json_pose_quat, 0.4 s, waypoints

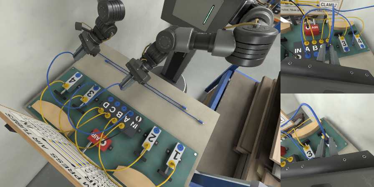R 670 -321 221, 72 -38 -57, -42 -90 7, 12. L 657 -43 220, 76 -27 -58, -35 -94 -2, 12. Base. Camera 865 160 768, -37 -20 -91, -59 80 7
{"right": {"position": [0.670, -0.321, 0.221], "rotation": [0.129, 0.869, -0.178, 0.443], "gripper": 0.012}, "left": {"position": [0.657, -0.043, 0.220], "rotation": [0.073, 0.875, -0.161, 0.450], "gripper": 0.012}, "base": [0.000, 0.000, 0.000]}

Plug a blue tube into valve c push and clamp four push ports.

{"right": {"position": [0.647, -0.322, 0.103], "rotation": [0.123, 0.848, -0.215, 0.468], "gripper": 0.000}, "left": {"position": [0.635, -0.044, 0.102], "rotation": [0.078, 0.862, -0.143, 0.481], "gripper": 0.000}}
